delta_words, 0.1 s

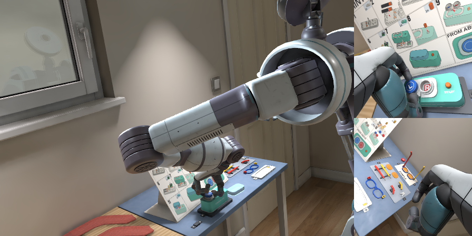R 442 516 1721, 0 100 0, -97 0 26, 2, tips 24 42 133, 27 75 135, 9 54 93. L 42 674 1264, -1 100 1, 94 1 -33, 18, tips 25 -31 133, 26 -85 135, 9 -54 89. Base. Camera 740, -3 24 97, 99 14 0

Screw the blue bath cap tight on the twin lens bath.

R right 0 tipaway 0 open 1t500500500i500500500m500500500 L right 1 up 1 ccw 12 tipleft 1 close 5t499496500i500503500m500500505 B500500500
